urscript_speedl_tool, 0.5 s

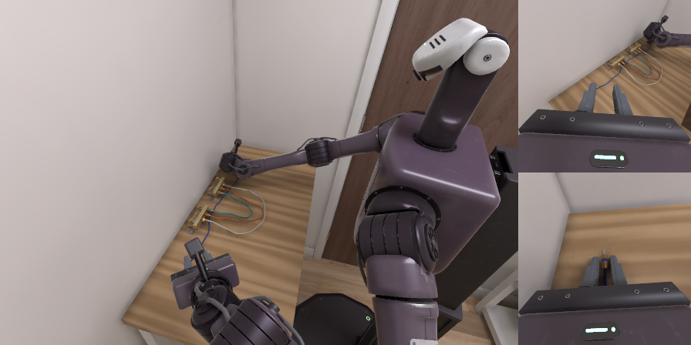R -60 713 999, 21 55 81, 97 -1 -24, 19. L -120 493 326, -38 50 78, 90 -1 44, 28. Base. Camera 730, 2 61 79, 100 -3 0

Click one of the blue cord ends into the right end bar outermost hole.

speedl(in_tool([0.002, 0.001, 0.011, -0.01, 0.00, 0.01]), a=5) # right
rq_move(255) # right
speedl(in_tool([0.000, 0.001, -0.001, 0.00, 0.00, 0.00]), a=5) # left
rq_move(191) # left
set_base([0.000, 0.000, 0.000])
